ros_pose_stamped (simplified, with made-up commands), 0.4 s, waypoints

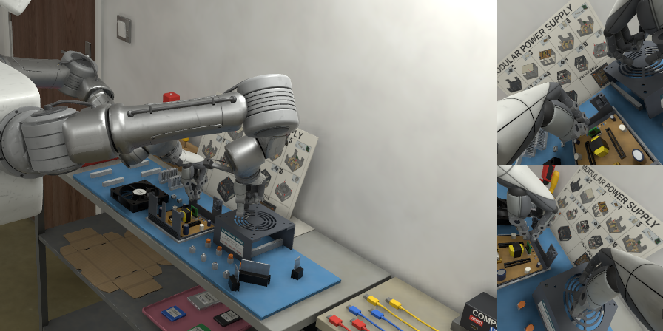R 644 -173 110, 0 0 -100, 87 49 0, 9, tips 17 33 123, 18 69 123, 7 47 80, -11 43 71. L 618 -4 95, 9 -1 -100, -100 1 -9, 0, tips 17 -40 135, 25 -51 135, 7 -54 134, -11 -44 68. Base. Camera -435 -1270 922, 64 65 -41, 74 -67 9
right_pose: {position: {x: 0.6444, y: -0.1729, z: 0.1103}, orientation: {x: 0.505, y: 0.863, z: 0.001, w: 0.001}}
right_gripper: {position: 0.0087}
right_thumb: {thumb_x: 0.0167, thumb_y: 0.0327, thumb_z: 0.1226}
right_index: {index_x: 0.0180, index_y: 0.0687, index_z: 0.1235}
right_middle: {middle_x: 0.0067, middle_y: 0.0465, middle_z: 0.0804}
right_ring: {ring_x: -0.0110, ring_y: 0.0432, ring_z: 0.0710}
left_pose: {position: {x: 0.6178, y: -0.0042, z: 0.0950}, orientation: {x: -0.702, y: 0.711, z: -0.034, w: 0.031}}
left_gripper: {position: 0.0000}
left_thumb: {thumb_x: 0.0167, thumb_y: -0.0400, thumb_z: 0.1350}
left_index: {index_x: 0.0251, index_y: -0.0507, index_z: 0.1345}
left_middle: {middle_x: 0.0069, middle_y: -0.0541, middle_z: 0.1342}
left_ring: {ring_x: -0.0108, ring_y: -0.0438, ring_z: 0.0675}
base: {forward: 0.0000, left: 0.0000, turn_left: 0.000}

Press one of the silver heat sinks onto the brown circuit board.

right_pose: {position: {x: 0.6434, y: -0.1734, z: 0.1109}, orientation: {x: 0.510, y: 0.860, z: 0.001, w: 0.001}}
right_gripper: {position: 0.0086}
right_thumb: {thumb_x: 0.0167, thumb_y: 0.0331, thumb_z: 0.1225}
right_index: {index_x: 0.0183, index_y: 0.0679, index_z: 0.1240}
right_middle: {middle_x: 0.0063, middle_y: 0.0467, middle_z: 0.0796}
right_ring: {ring_x: -0.0111, ring_y: 0.0432, ring_z: 0.0711}
left_pose: {position: {x: 0.6165, y: -0.0057, z: 0.1270}, orientation: {x: -0.701, y: 0.712, z: -0.033, w: 0.031}}
left_gripper: {position: 0.0099}
left_thumb: {thumb_x: 0.0164, thumb_y: -0.0371, thumb_z: 0.1341}
left_index: {index_x: 0.0257, index_y: -0.0624, index_z: 0.1350}
left_middle: {middle_x: 0.0069, middle_y: -0.0633, middle_z: 0.1347}
left_ring: {ring_x: -0.0108, ring_y: -0.0438, ring_z: 0.0705}
base: {forward: 0.0002, left: 0.0002, turn_left: -0.001}
